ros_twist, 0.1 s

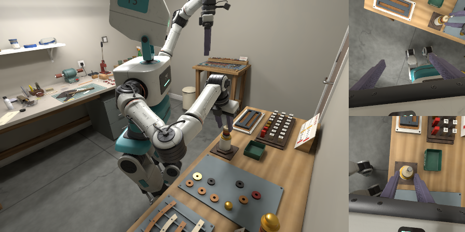R 446 -112 146, 19 32 -93, 86 -51 0, 42. L 337 160 439, 0 0 -100, 0 -100 0, 128. Base. Camera 389 -832 604, -22 85 -49, 97 22 -5

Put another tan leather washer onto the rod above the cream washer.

right_twist: {linear: {x: -0.109, y: -0.188, z: -0.038}, angular: {x: 0.00, y: -0.02, z: -0.15}}
right_gripper: {position: 0.042}
left_twist: {linear: {x: 0.000, y: 0.000, z: 0.000}, angular: {x: 0.00, y: 0.00, z: 0.00}}
left_gripper: {position: 0.128}
cmd_vel: {linear: {x: 0.000, y: 0.000}, angular: {z: 0.00}}
